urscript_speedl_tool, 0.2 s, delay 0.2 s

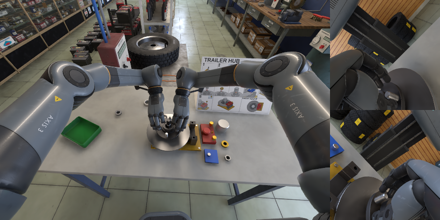R 62 520 365, -22 96 -19, -3 -20 -98, 35, tips 17 19 124, 26 71 125, 6 71 124, -13 40 66. L -33 513 369, 20 96 -19, 3 19 98, 31, tips 17 -23 124, 26 -71 125, 6 -71 125, -13 -40 67. Head -2 49. Camera 1479, 0 75 66, 100 0 0

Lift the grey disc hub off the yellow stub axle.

speedl(in_tool([-0.001, 0.012, -0.007, 0.06, -0.06, 0.25]), a=5) # right
rq_move(141) # right
set_thumb([-0.002, 0.009, 0.001]) # right
set_index([0.000, 0.000, 0.000]) # right
set_middle([0.000, 0.000, 0.000]) # right
set_ring([0.000, 0.000, 0.000]) # right
speedl(in_tool([0.002, 0.014, 0.002, 0.07, 0.05, 0.29]), a=5) # left
rq_move(173) # left
set_thumb([0.000, 0.000, 0.000]) # left
set_index([0.000, 0.000, 0.000]) # left
set_middle([0.000, 0.000, 0.000]) # left
set_ring([0.000, 0.000, 0.000]) # left
set_head([0.00, 0.00])
